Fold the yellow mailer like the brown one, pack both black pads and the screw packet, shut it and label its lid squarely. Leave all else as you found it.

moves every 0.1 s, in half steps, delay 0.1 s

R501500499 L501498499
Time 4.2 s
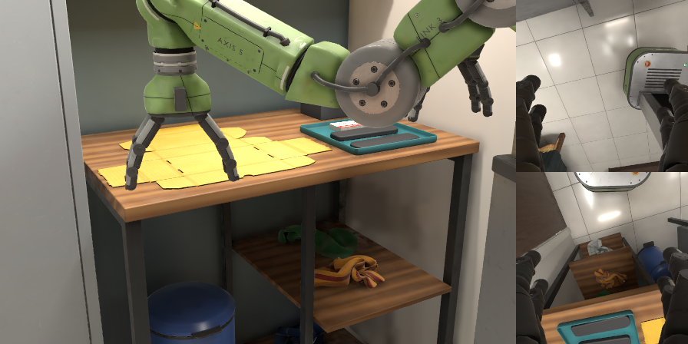C518 R584560511500600500402500478126t518426647i518574647m482574647r482426647e626525453 L470569453500600500598500522126t518574647i518426647m482426647r482574647e536531423

B502503506
B507511520
B514520538
B518528552
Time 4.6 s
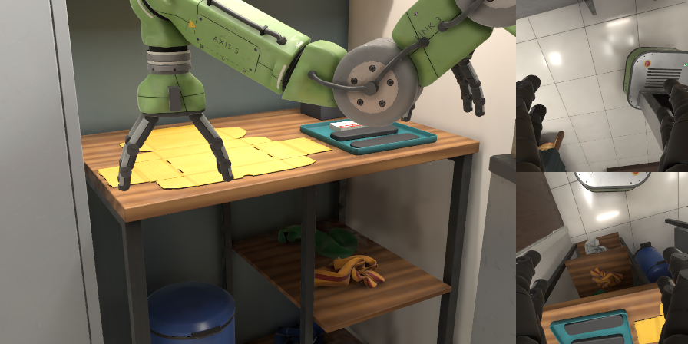C518 R575560512499600500404499472126t518426647i518574647m482574647r482426647e619525457 L464568448499600500596501528126t518574647i518426647m482426647r482574647e530531422

B520531559
B520531557
B517525547
B510516531
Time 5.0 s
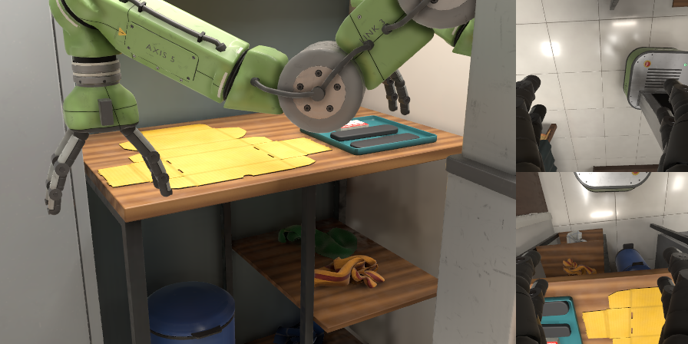C518 R541560514501600500410501457126t518426647i518574647m482574647r482426647e597525467 L443570432501600500590499543126t518574647i518426647m482426647r482574647e515531417

B503506512
hold
hold
L501500501
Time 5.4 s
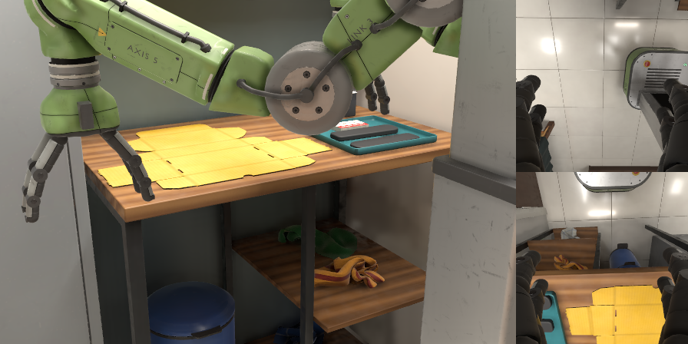C518 R540560513500600500411500455126t518426647i518574647m482574647r482426647e594525467 L443569429500600500589500545126t518574647i518426647m482426647r482574647e514531416

R493500501
hold
hold
hold
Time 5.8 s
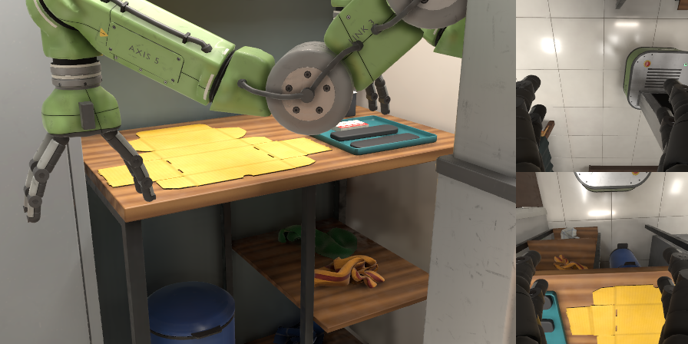C518 R539560514500600500411500455126t518426647i518574647m482574647r482426647e594525467 L442570429501600500589500545126t518574647i518426647m482426647r482574647e514531416

hold
hold
hold
R501500501501500499500
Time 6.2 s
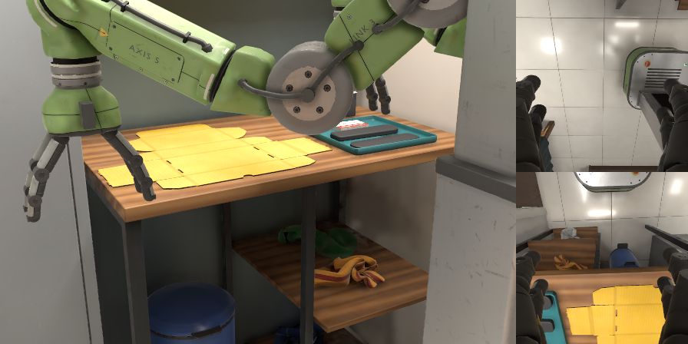C518 R539560513500600500411500455126t518426647i518574647m482574647r482426647e594525467 L442569429500600500589500545126t518574647i518426647m482426647r482574647e514531416

R504502507503496497500
R511506514507494496500
R520508523511492492500
R522510531516488487500
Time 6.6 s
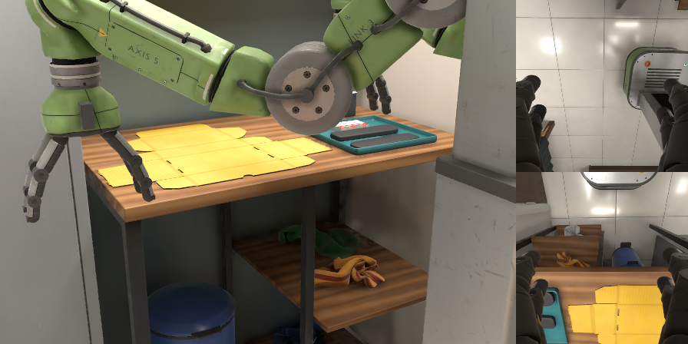C518 R541561517504600505413506451126t518426647i518574647m482574647r482426647e594525467 L442569429500600500589500545126t518574647i518426647m482426647r482574647e514531416

R526512538519484485500
R531510546521480482500
R535508553524478479500
R536506560526476475500
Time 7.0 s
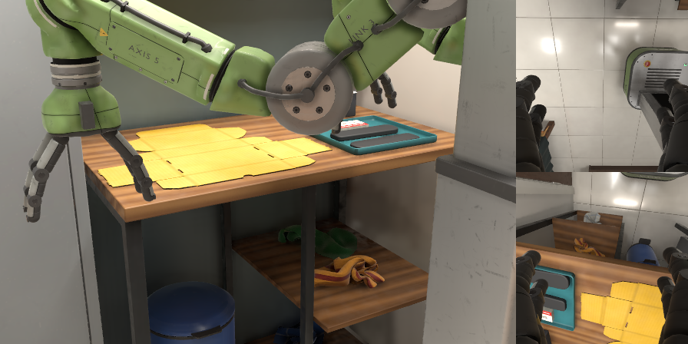C518 R548564527516597521423525442126t518426647i518574647m482574647r482426647e594528467 L442569429500600500589500545126t518574647i518426647m482426647r482574647e514531416

R538500567530472471500
R539494571531468466500e504510496
R536486574531464461500e506508494
R532478575533462456500
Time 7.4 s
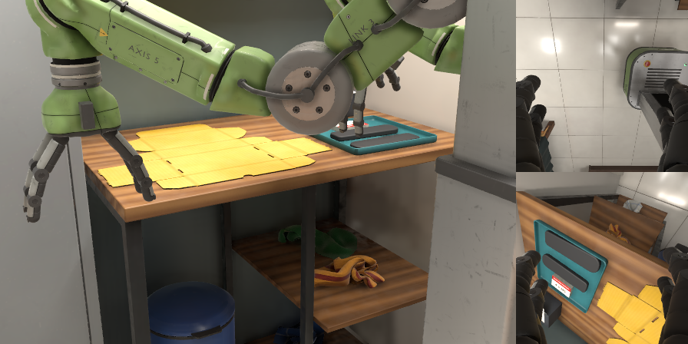C518 R557562544531583546448555435126t518426647i518574647m482574647r482426647e594530467 L442569429500600500589500545126t518574647i518426647m482426647r482574647e514531416

R525470577534460452500
R516458577536456448500
R504450575536454445500
R491440571537452441500
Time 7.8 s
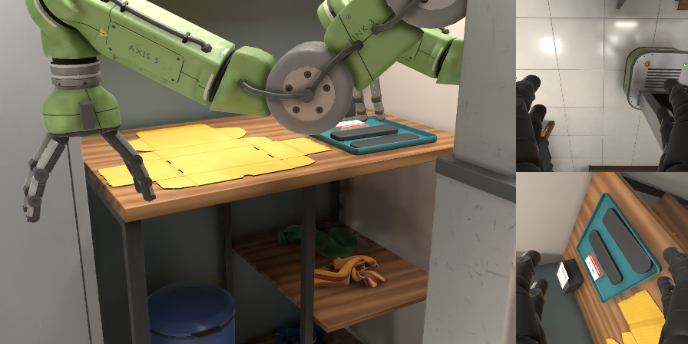C518 R560553561538555575496582442126t518426647i518574647m482574647r482426647e595533466 L442569429500600500589500545126t518574647i518426647m482426647r482574647e514531416

R478432563537452438500
R461426555537452432500e504522496
R446422545539452431500
R433420535539452428500
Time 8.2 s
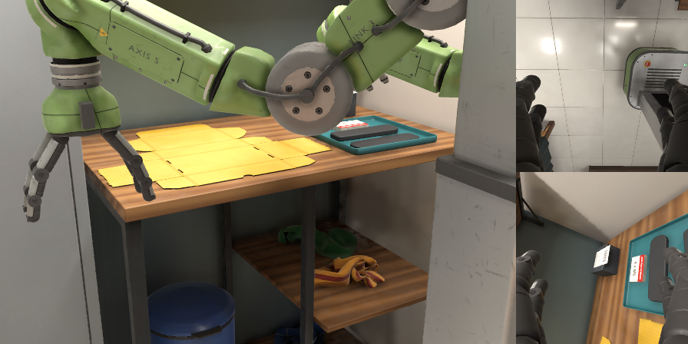C518 R552537575525515596553580473126t518426647i518574647m482574647r482426647e595537466 L442569429500600500589500545126t518574647i518426647m482426647r482574647e514531416

R422420523540454427500
R411426509540456427500
R404432496542456425500
R400444483545458423500
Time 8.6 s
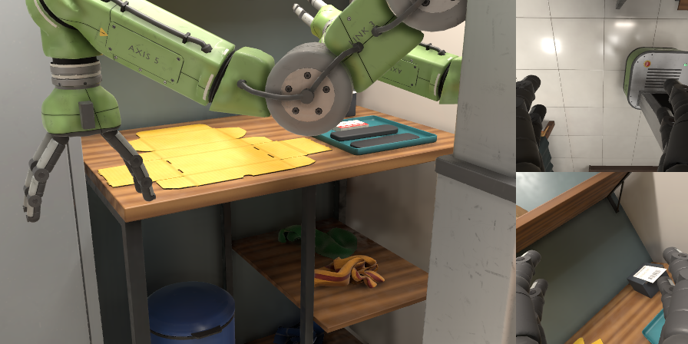C518 R532520578491482598590540515126t518426647i518574647m482574647r482426647e595538466 L442569429500600500589500545126t518574647i518426647m482426647r482574647e514531416

R398460471546460421500
R397476461546462421500
R399492454549464421500
R400506450550466420500
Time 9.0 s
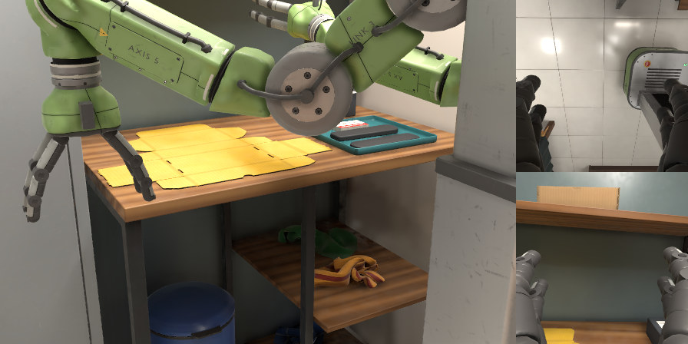C518 R508514570451469581587474543126t518426647i518574647m482574647r482426647e595539467 L442569429500600500589500545126t518574647i518426647m482426647r482574647e514531416

R406522447550468420500
R411534447553468420500e486532517 Le500498500
R420544453555468419500
R428548455559468420500
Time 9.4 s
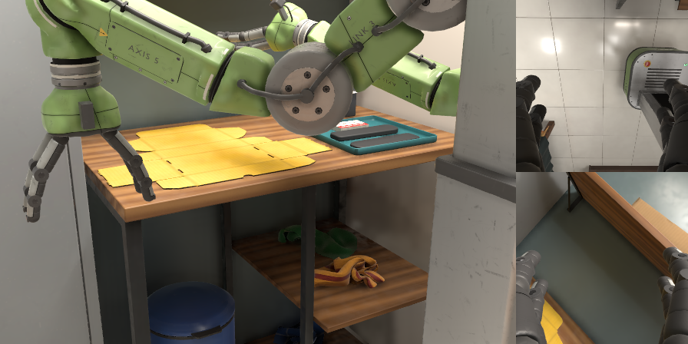C518 R487521559419483556542417536126t518426647i518574647m482574647r482426647e592544470 L442569429500600500589500545126t518574647i518426647m482426647r482574647e514531416

R444560468557470421500
R459562478556472423500
R475564491553474423500
R489564503550476426500
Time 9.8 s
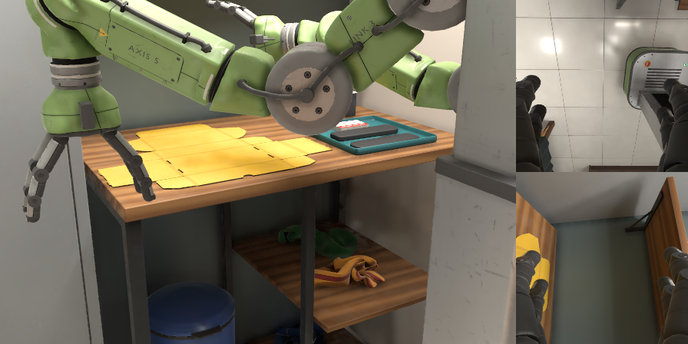C518 R477536554409516538482402499126t518426647i518574647m482574647r482426647e587542476 L442569429500600500589500545126t518574647i518426647m482426647r482574647e514531416

R503560511546476430500
R517554517543478433500
R528548523539480434500
R536542529533482437500
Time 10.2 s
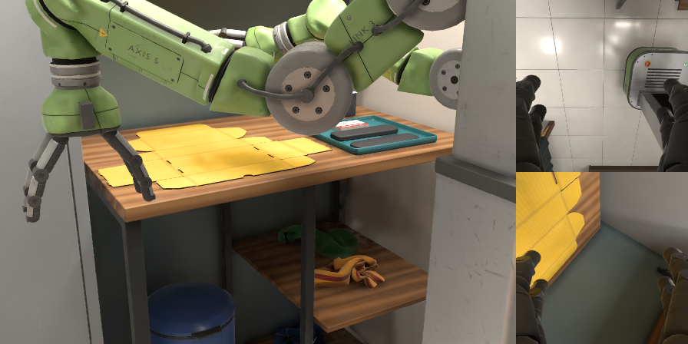C518 R481551559422553534437434460126t518426647i518574647m482574647r482426647e581538482 L442569429500600500589500545126t518574647i518426647m482426647r482574647e514531416

R542534532529484441500
R546526530527484445500
R548518529523486449500
R549512527519488454500
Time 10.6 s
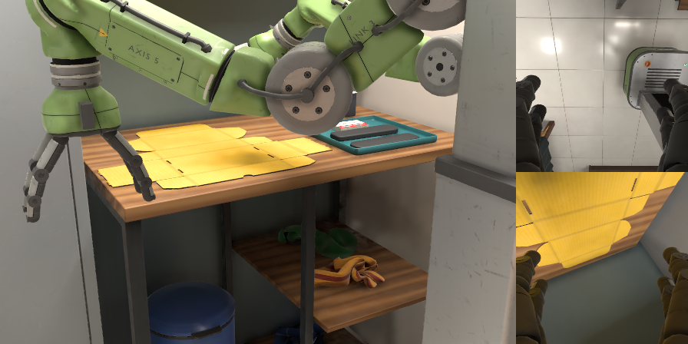C518 R490557565441572538424468444126t518426647i518574647m482574647r482426647e577534487 L442569429500600500589500545126t518574647i518426647m482426647r482574647e514531416

R546506524516490459500
R542504523513492465500
R538502519510494470500
R532498516509496475500
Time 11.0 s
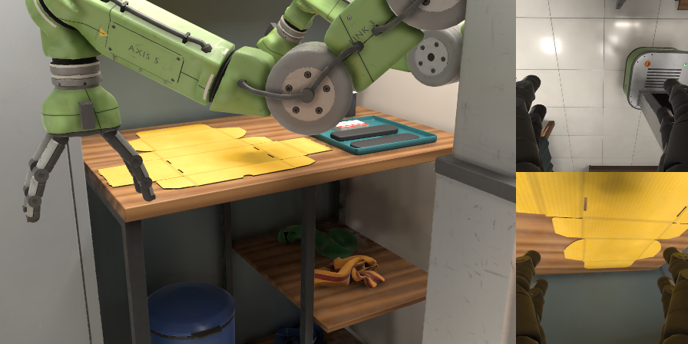C518 R500559570459581542423495436126t518426647i518574647m482574647r482426647e575531490 L442569429500600500589500545126t518574647i518426647m482426647r482574647e514531416

R527496513506496480500
R518496507503498486500
R511498503503500492500
R506498500501500496500
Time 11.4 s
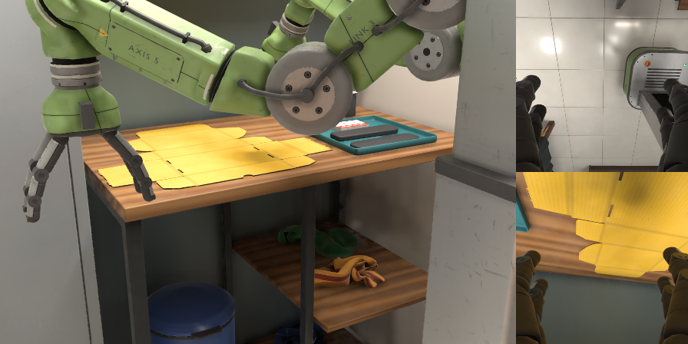C518 R504558573468584544424506435126t518426647i518574647m482574647r482426647e574530491 L442569429500600500589500545126t518574647i518426647m482426647r482574647e514531416

R504498499
hold
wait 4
R503498497
hold
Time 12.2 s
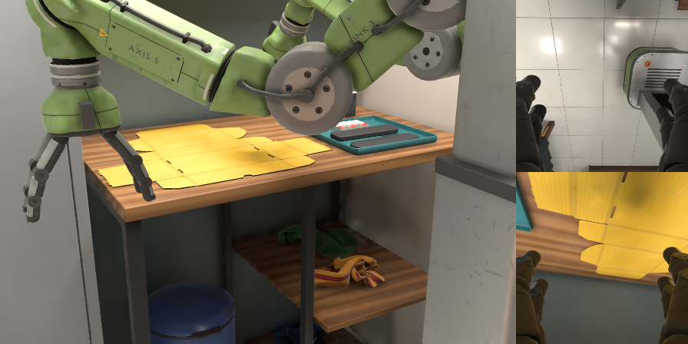C518 R504558572469584544424506435126t518426647i518574647m482574647r482426647e574530491 L442569429500600500589500545126t518574647i518426647m482426647r482574647e514531416

hold
R501498499
hold
L497500494497506503500
L493500487493512504500
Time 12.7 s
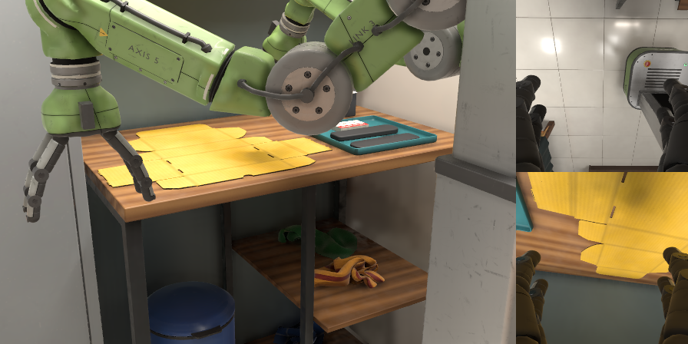C518 R504558572469584544424506435126t518426647i518574647m482574647r482426647e574530491 L442569429500600499590501544126t518574647i518426647m482426647r482574647e514531416

L490500482489518506500
L485500476484524507500
L479498470480530508500
L473496464476538510500
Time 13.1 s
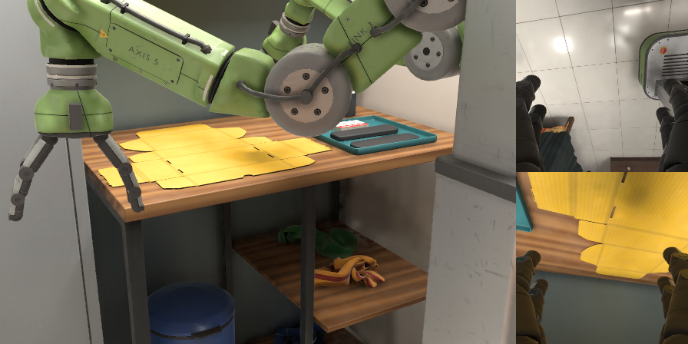C518 R504558572469584544424506435126t518426647i518574647m482574647r482426647e574530491 L438570424494599488596509527126t518574647i518426647m482426647r482574647e513532416

Re500498500 L466492460469544511500e496516501
Re500496500 L459486456463550511500e493518501
L455480454457556508500
L501498499500500500500
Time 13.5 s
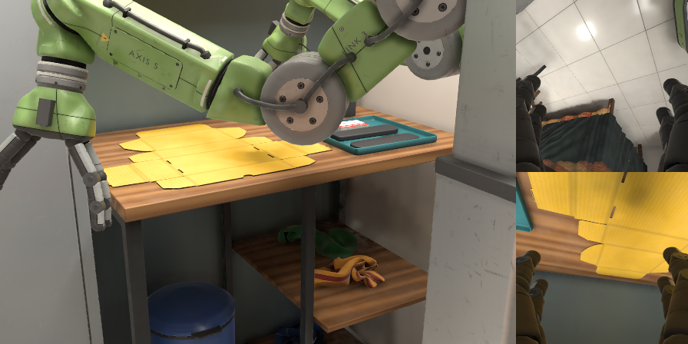C518 R504558572469584544424506435126t518426647i518574647m482574647r482426647e574529491 L428567414478592468597518485126t518574647i518426647m482426647r482574647e512534416

hold
hold
hold
hold
hold
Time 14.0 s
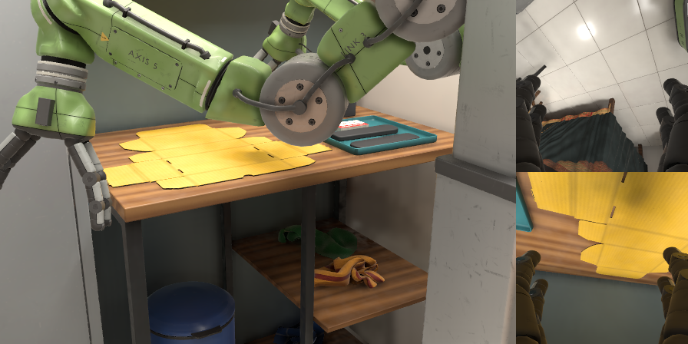C518 R504558572469584544424506435126t518426647i518574647m482574647r482426647e574529491 L431568416483595473599517498126t518574647i518426647m482426647r482574647e512534416

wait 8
L488500542503506503500
L472502586504514504500
L475502606504518504500
L486504609507518504500
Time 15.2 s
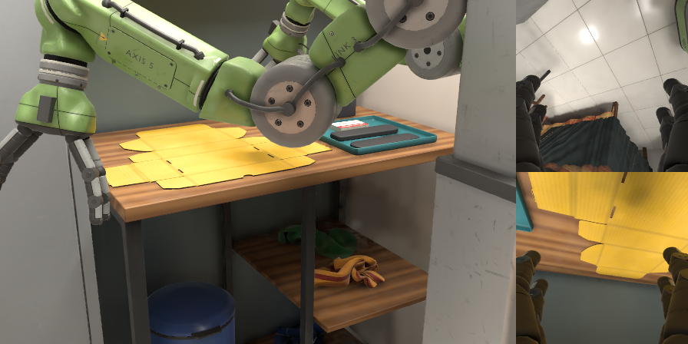C518 R504558572469584544424506435126t518426647i518574647m482574647r482426647e574529491 L427569428480595476598519492126t518574647i518426647m482426647r482574647e507536419

L502502610507516504500
L514500609506516506500
L529496606506518506500
L540494604507518504500
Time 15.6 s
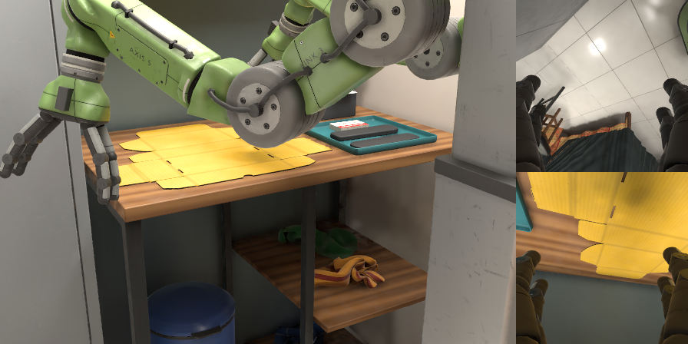C518 R504558572469584544424506435126t518426647i518574647m482574647r482426647e574529491 L428569453474595482595522480126t518574647i518426647m482426647r482574647e504537423

L554494598508516503500
L564492591508516503500
L574490581507518504500
L583490576507518504500
